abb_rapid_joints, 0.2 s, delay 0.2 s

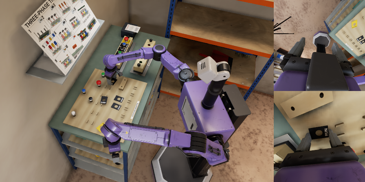R joints 70 73 110 82 -60 -110 81, 514 -499 23, 0 0 -100, 62 79 0, 59. L joints 148 5 24 61 19 -111 55, 564 161 320, 0 0 -100, 0 -100 0, 94. Torso joints 727. Base. Camera 569 610 1397, -13 -58 -81, -98 18 3
T_ROB_R: MoveAbsJ [69.8,72.7,110.4,81.6,-60.5,-110.2,81.4], vmax, fine, tool0;
T_ROB_R: g_MoveTo 59.4;
T_ROB_L: MoveAbsJ [148.4,5.1,24.4,61.3,19.3,-110.7,54.5], vmax, fine, tool0;
T_ROB_L: g_MoveTo 94.0;
Set_torso [727.0];
Set_base [0.0,0.0,0.0];

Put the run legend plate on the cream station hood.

T_ROB_R: MoveAbsJ [71.1,73.6,110.6,82.5,-58.8,-112.1,81.5], vmax, fine, tool0;
T_ROB_R: g_MoveTo 50.6;
T_ROB_L: MoveAbsJ [148.5,5.1,24.4,61.4,19.3,-110.7,54.5], vmax, fine, tool0;
